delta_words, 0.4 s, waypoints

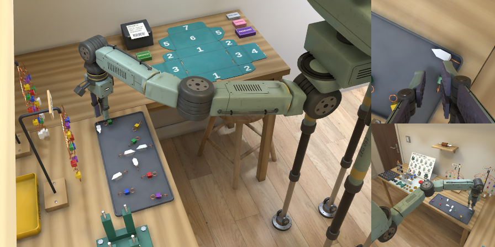R -320 899 964, -7 99 -8, -69 0 72, 19. Base. Camera 983, -3 71 71, 100 4 0

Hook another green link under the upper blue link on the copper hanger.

R right 2 down 21 away 26 cw 18 B500500500
